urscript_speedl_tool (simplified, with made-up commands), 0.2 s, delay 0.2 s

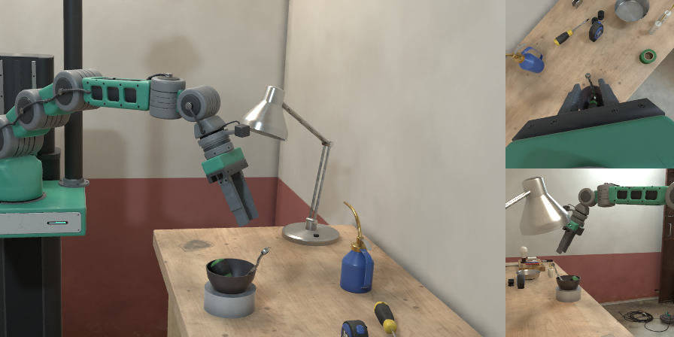R 13 458 1459, 44 88 -18, -38 0 -92, 40. Camera 678, 1 23 97, 100 -5 0

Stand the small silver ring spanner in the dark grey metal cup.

speedl(in_tool([0.016, -0.001, -0.058, 0.00, 0.00, 0.00]), a=5)
rq_move(161)
